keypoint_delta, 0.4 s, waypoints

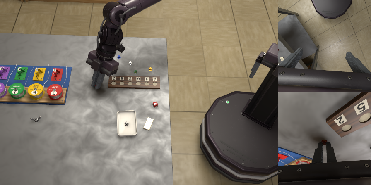R -137 939 665, -29 87 -41, 81 0 -58, 8. L 409 704 513, 0 100 0, 81 0 -58, 110. Camera 958, 2 83 56, 100 -3 0

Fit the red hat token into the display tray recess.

R501492500506499496492499506 L500500500500500500500500500
